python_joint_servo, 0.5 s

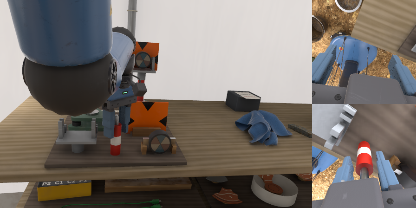R joints 24 10 90 0 -99 -54, 460 -384 81, 0 0 -100, 50 -87 0, 42. L joints -30 31 84 0 -115 30, 530 -46 225, 0 0 -100, 0 -100 0, 94. Torso joints 818. Base. Camera -124 -232 348, 87 -39 -30, -38 -92 8
right.servo_j([0.416, 0.166, 1.567, 0.002, -1.733, -0.939])
right.gripper.move(0.042)
left.servo_j([-0.526, 0.535, 1.471, 0.000, -2.006, 0.526])
left.gripper.move(0.094)
torso.move(0.818)
base.move(0.000, 0.000, 0.000)

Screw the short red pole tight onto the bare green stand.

right.servo_j([0.416, 0.166, 1.554, 0.002, -1.717, -0.939])
right.gripper.move(0.016)
